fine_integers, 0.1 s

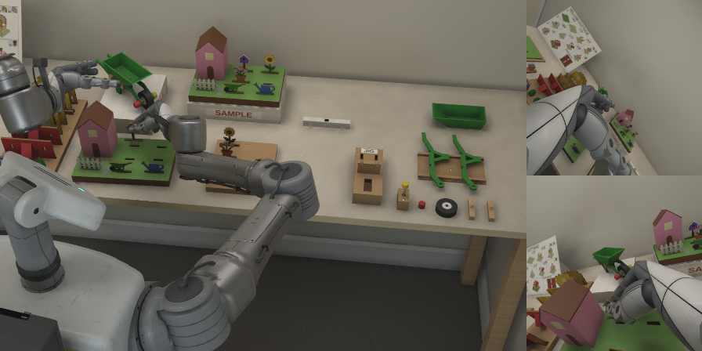R 745 167 88, -6 82 -57, 99 9 4, 0, tips 17 42 133, 18 55 135, 7 48 68, -11 46 60. L 575 131 374, 72 -66 -21, -60 -74 30, 104, tips 9 10 133, 25 -112 135, 6 -113 135, -11 -113 131. Base. Camera -623 -565 1358, 70 20 -69, 27 -96 -1
74459,16725,8767,-15391,-17252,-8493,0,1727,4240,13338,1808,5546,13536,721,4839,6775,-1085,4636,6017,57494,13087,37441,20002,-4447,14298,10370,877,994,13308,2486,-11241,13486,647,-11260,13530,-1135,-11321,13130,0,0,0

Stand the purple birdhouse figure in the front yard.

74470,16832,8505,-15409,-17218,-8556,0,2203,7866,11381,2597,1858,11264,722,4819,6796,-1081,4561,6073,57507,13075,37439,20002,-4458,14302,10370,877,994,13308,2486,-11241,13486,647,-11260,13530,-1136,-11321,13130,0,-1,0
